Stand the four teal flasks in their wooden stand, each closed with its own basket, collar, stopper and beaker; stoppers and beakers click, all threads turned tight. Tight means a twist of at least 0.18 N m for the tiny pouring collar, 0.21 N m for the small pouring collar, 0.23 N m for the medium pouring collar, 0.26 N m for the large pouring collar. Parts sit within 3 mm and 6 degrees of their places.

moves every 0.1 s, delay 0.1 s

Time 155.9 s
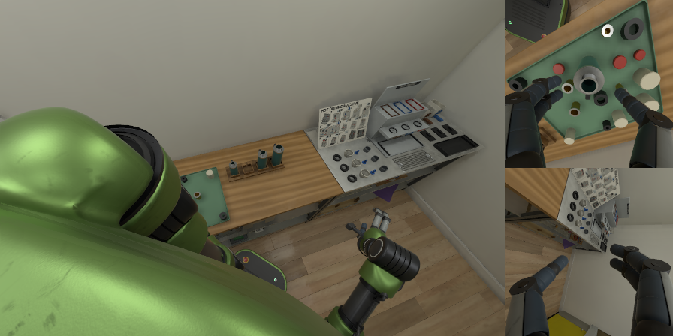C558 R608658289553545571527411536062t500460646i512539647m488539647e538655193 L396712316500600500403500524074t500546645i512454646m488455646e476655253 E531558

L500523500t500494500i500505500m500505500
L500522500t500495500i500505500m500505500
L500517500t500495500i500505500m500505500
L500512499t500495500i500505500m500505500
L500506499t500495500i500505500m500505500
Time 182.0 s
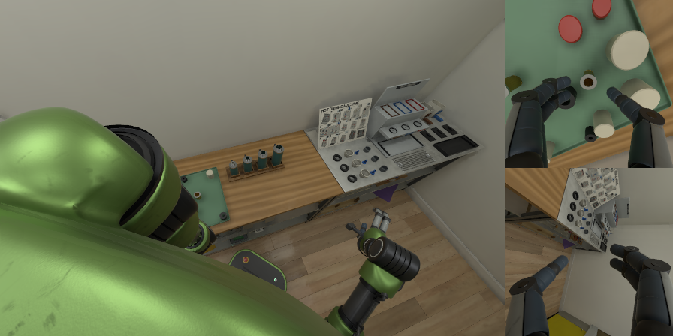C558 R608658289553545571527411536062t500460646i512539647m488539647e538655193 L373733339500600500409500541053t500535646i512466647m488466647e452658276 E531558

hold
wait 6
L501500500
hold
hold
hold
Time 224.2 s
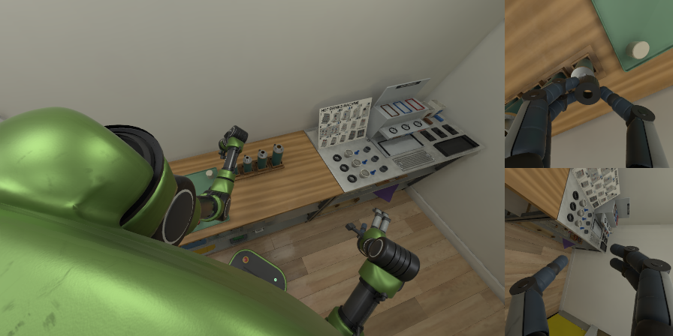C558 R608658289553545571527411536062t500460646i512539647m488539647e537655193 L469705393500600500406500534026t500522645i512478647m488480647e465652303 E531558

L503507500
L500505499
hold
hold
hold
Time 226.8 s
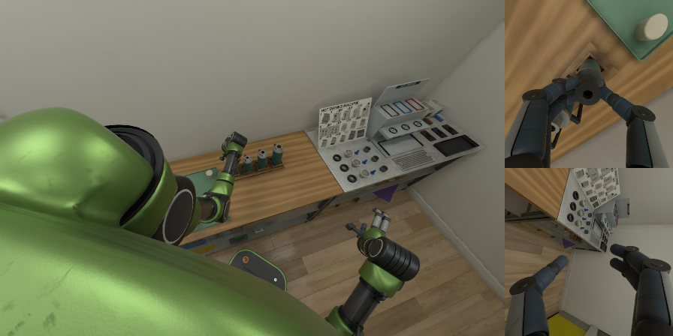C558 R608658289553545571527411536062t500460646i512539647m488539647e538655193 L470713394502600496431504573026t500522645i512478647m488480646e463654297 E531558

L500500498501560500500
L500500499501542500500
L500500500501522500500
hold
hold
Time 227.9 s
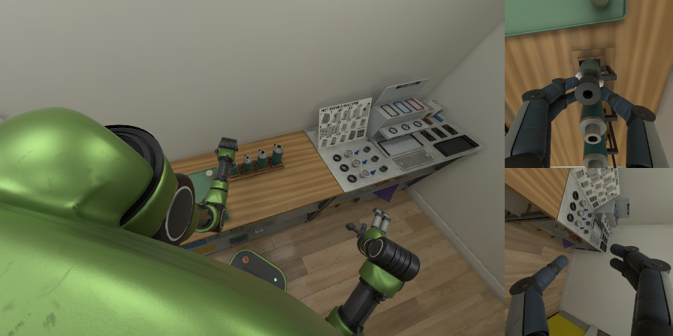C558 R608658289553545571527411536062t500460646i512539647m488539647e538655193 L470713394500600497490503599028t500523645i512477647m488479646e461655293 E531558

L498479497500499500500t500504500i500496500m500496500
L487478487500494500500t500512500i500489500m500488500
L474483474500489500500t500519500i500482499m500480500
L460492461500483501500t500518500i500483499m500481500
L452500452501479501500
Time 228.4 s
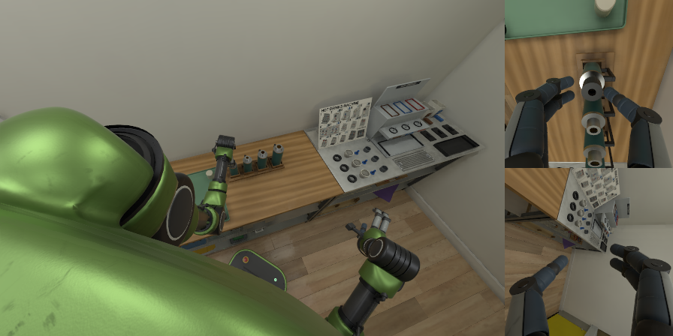C558 R608658289553545571527411536062t500460646i512539647m488539647e537655193 L466706391500600497484503599049t500534646i512467647m488468647e459656289 E531558

L447506448501475501500
L446509447500474501500
L446511447500473501500
L446512448500472501500
L447512448500471501500
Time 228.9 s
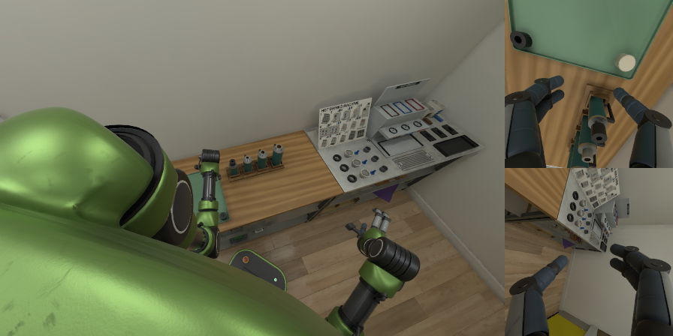C558 R608658289553545571527411536062t500460646i512539647m488539647e538655193 L444708370500600498451502587073t500546645i512456646m488456646e458658270 E531558

L449512450500470501500
L450511451500470502500
L452512453500471502500
L453511454500471501500
L454511456500471501500
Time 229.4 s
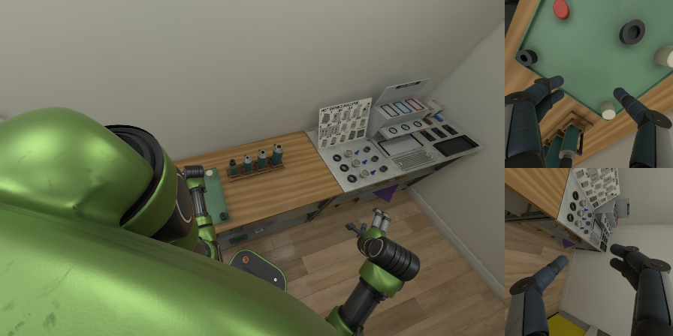C558 R608658289553545571527411536062t500460646i512539647m488539647e538655193 L419714347501600499416501554073t500546645i512456646m488456646e463657256 E531558

L455510457500470501500
L456510457499470501500
L456510457499470501500
L456511457499470501500
L455510457500470501500
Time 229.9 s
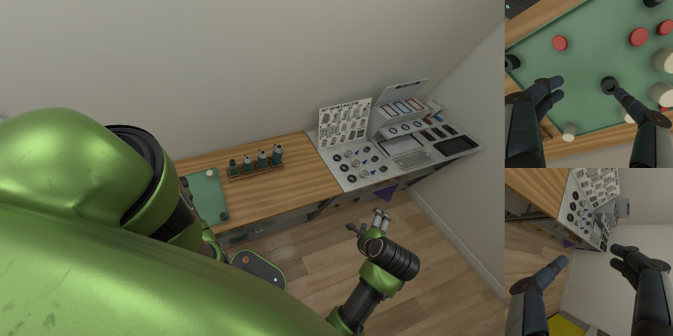C558 R608658289553545571527411536062t500460646i512539647m488539647e538655193 L402718330501600499401501516073t500546645i512456646m488456646e467657257 E531558

L454511457500471501500
L453511457500471501500
L453512456499471501500
L453514455499471501500
L455516456499472501500
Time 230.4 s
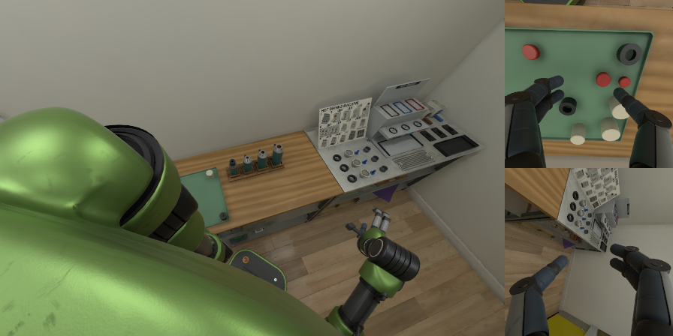C558 R608658289553545571527411536062t500460646i512539647m488539647e538655193 L382723312501600501404501472073t500546645i512456646m488456646e466658264 E531558

L461519463500476501500
L469520471500482501500
L481519483499489501500
L491515492
L498510498
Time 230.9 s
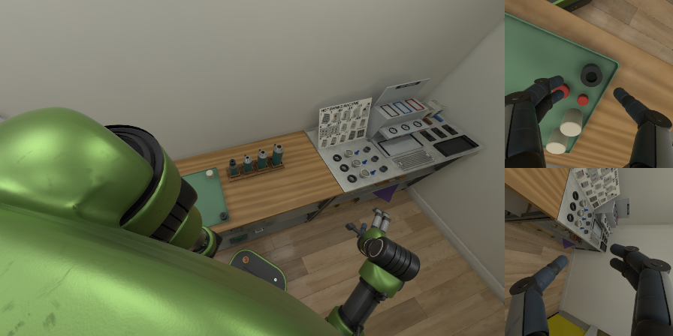C558 R609658289553545571527411536062t500460646i512539647m488539647e538655193 L366731297500600501418501443073t500546645i512456646m488456646e457658271 E531558

L500505500500500500500
hold
hold
hold
hold
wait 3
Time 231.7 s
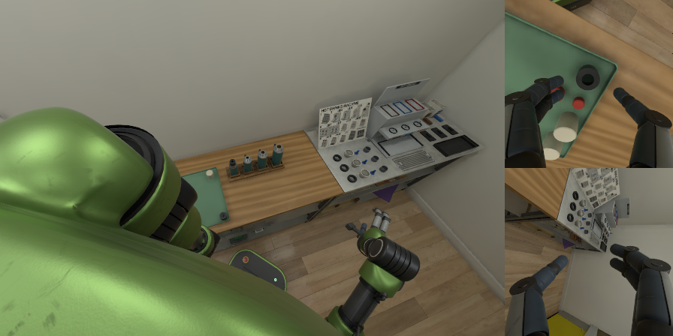C558 R608658289553545571527411536062t500460646i512539647m488539647e538655193 L365734297500600500419500441073t500546645i512456646m488456646e456658271 E531558

L501500500
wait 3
L501508500t500496500i500504500m500504500
L501517500t500495500i500505500m500505500
L501522500t500495500i500505500m500505500
L500522499t500495500i500505500m500505500
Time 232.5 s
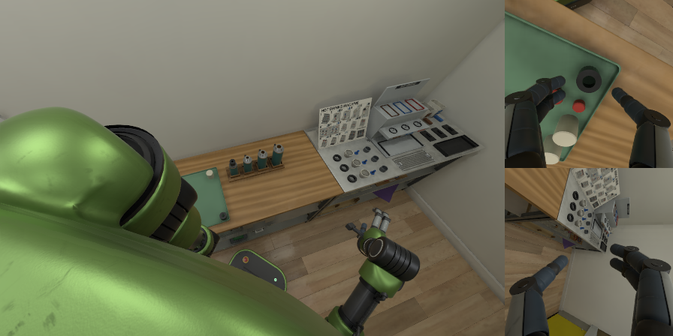C558 R608658289553545571527411536062t500460646i512539647m488539647e538655193 L366738297500600500419500441065t500542645i512460646m488459646e454658272 E531558

L500521499t500495500i500505500m500505500
L501519499t500495500i500505500m500505500
L501515499t500495500i500505500m500505500
L500510499t500495500i500505500m500505500
L500505499t500495500i500505500m500505500
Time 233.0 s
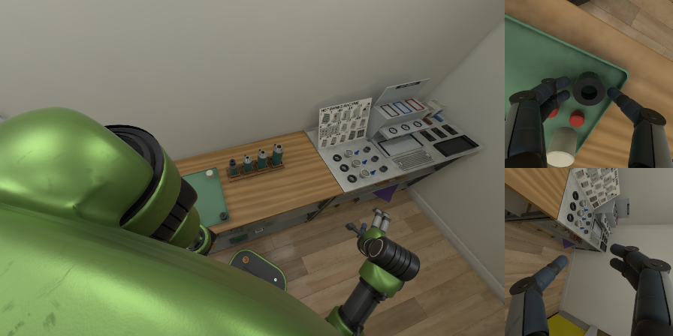C558 R608658289553545571527411536062t500460646i512539647m488539647e538655193 L366746297500600500419500441053t500536645i512465646m488465647e453658273 E531558

Lt500495500i500505500m500505500
Lt500495500i500505500m500505500
Lt500495500i500505500m500505500
Lt500495500i500505500m500505500
L501498500t500495500i500505500m500505500
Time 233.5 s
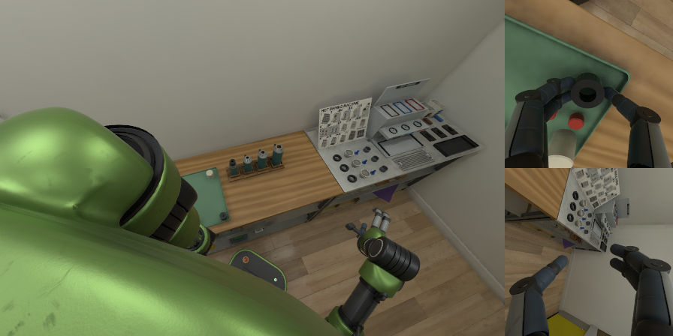C558 R608658289553545571527411536062t500460646i512539647m488539647e538655193 L366747297500600500419500441040t500529646i512472646m488472647e452658273 E531558

L501492500500499500500t500499500i500501500m500501500
L503485502500497500500t500493498i500504499m500504499
L512477509500491500500t500487496i500509498m500509498
L525473518500484500500t500484495i500512497m500512497
L540472529501477501500
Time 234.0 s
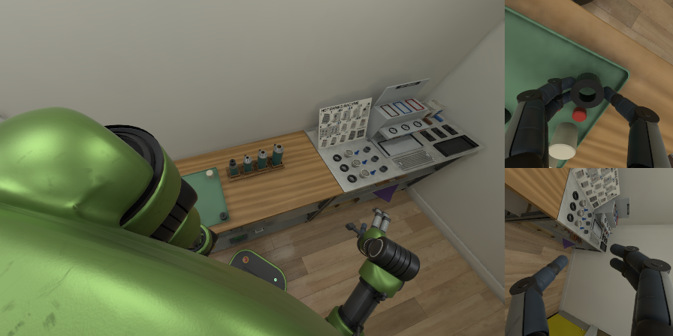C558 R609658289554545571527411536062t500460646i512539647m488539647e538655193 L368741299500600500423500436037t500526645i512473647m488473647e454658272 E531558

L552473537502474502500i500513496m500513496
L560475543505473505500
L564478545510474508500
L565480545516475510500t500485496i500513497m500512497
L565480544521476510500
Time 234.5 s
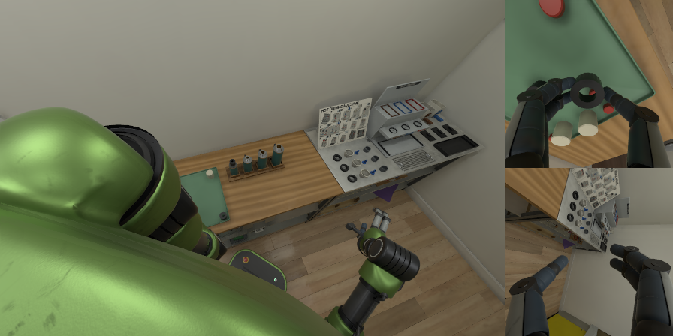C558 R608658289554545571527411536062t500460646i512539647m488539647e538655193 L391730316491599506452501412036t500526645i512473646m488474646e461658266 E531558

L564480543524478506500
L564481544525480501500
L563481545524481494500
L563481546521482489500
L562481546518482484500
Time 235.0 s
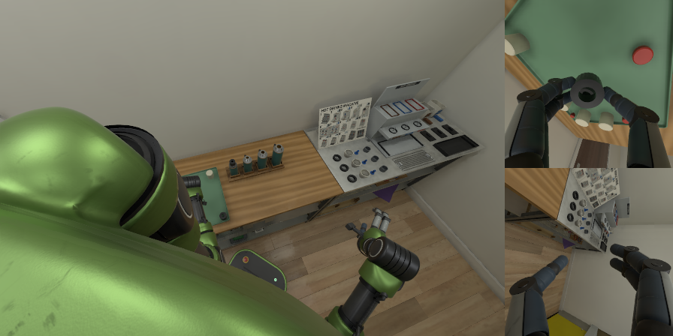C558 R608658289554545571527411536062t500460646i512539647m488539647e538655194 L422721338480591536484533407036t500526645i512473646m488474646e463656253 E531558

L562481546514481480500
L562480547510480477500
L562480547507479476500
L562479548505478476500
L562480548503476475500
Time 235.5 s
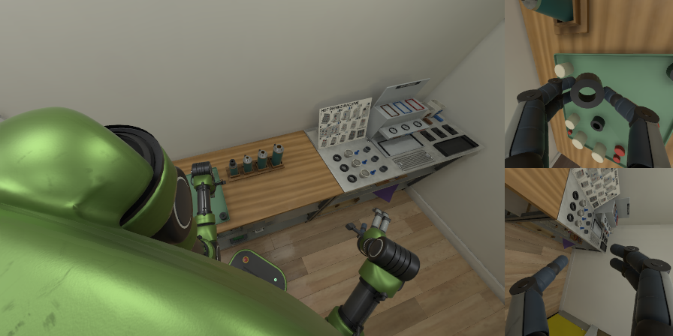C558 R608658289553545571527411536062t500460646i512539647m488539647e538655193 L449713358494589545525545414036t500526645i512473646m488474646e459658262 E531558

L563480548501474475500
L563479547499472475500
L563479547496470476500
L562479547492469477500
L562479548486468480500
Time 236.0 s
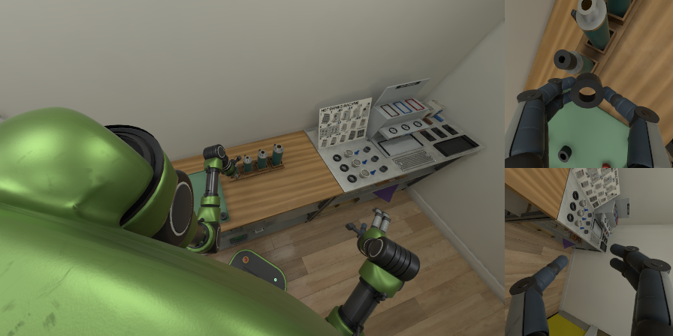C558 R608658289553545571527411536062t500460646i512539647m488539647e538655193 L477704378506590542571526434036t500526645i512473646m488474646e458658280 E531558

L560480547481467484500
L556481544476467491500
L552483541474468496500
L552484541475467499500
L553485540479466501500
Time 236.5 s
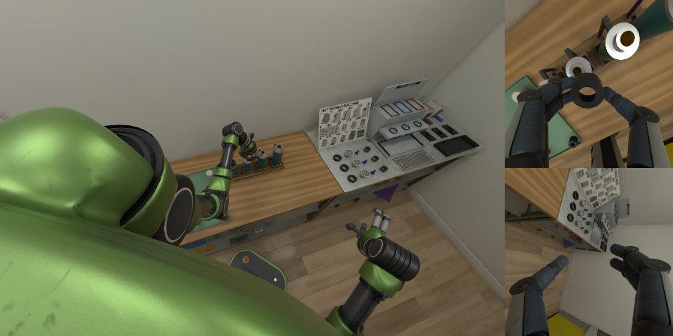C558 R608658289553545571527411536062t500460646i512539647m488539647e538655193 L499698394504599515595501468036t500526645i512473646m488474646e463652303 E531558

L550491536487468501500
L542498529494472500500
L526506518499481500500
L512510508
L503509502501496500500
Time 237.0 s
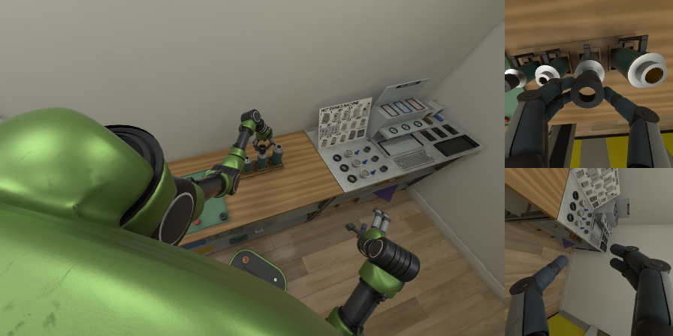C558 R608658289553545571527411536062t500460646i512539647m488539647e537655192 L517697407499600499600501508036t500526645i512473646m488474646e473640323 E531558

hold
L499502499
L499500499501500499500
hold
hold
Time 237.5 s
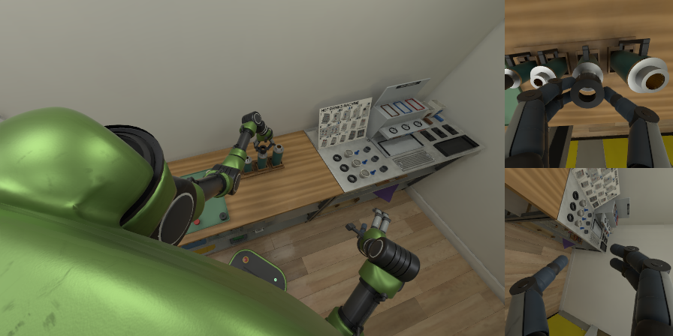C558 R608658289553545571527411536062t500460646i512539647m488539647e537655193 L517699407500600500599500510036t500526645i512473646m488474646e474640323 E531558

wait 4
L499499498
hold
hold
L500499499
hold
L500500499500500501500
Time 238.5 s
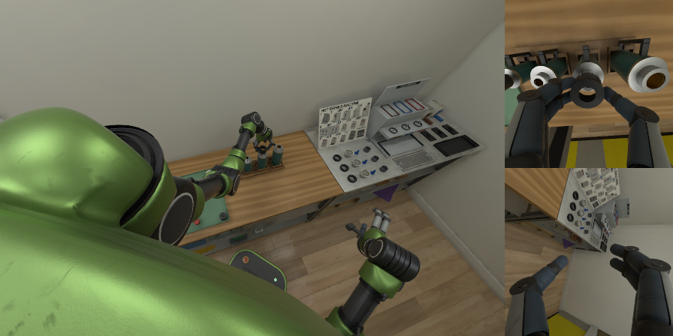C558 R608658289553545571527411536062t500460646i512539647m488539647e537655193 L517699407500600500599500510036t500526645i512473646m488474646e474640323 E531558

L500503499500500502500
L501506499500500503500
L501508499
L501508499
L500509498
